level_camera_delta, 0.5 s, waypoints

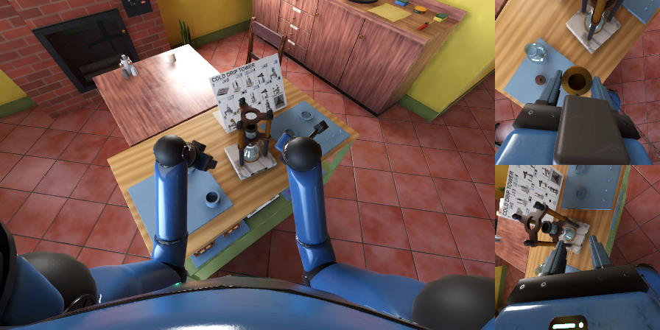R 131 544 421, 6 75 66, 81 35 -47, 45. L -142 594 405, 15 87 47, 90 8 -44, 57. Base. Head 3 57. Camera 917, 0 84 55, 100 0 0

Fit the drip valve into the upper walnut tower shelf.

R500501501500500500500 L605414653498525503490 B500500500 E500500
